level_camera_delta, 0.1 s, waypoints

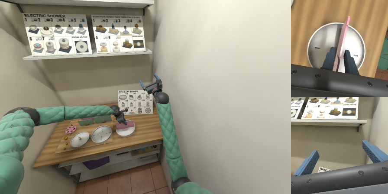R 20 320 664, -41 -24 88, 90 -26 34, 110. L -199 791 636, 35 93 7, 22 0 -98, 24. Base. Camera 1715, 0 59 81, 100 0 0

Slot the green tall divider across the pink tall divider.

R500500500 L500499500500500499500 B500500500
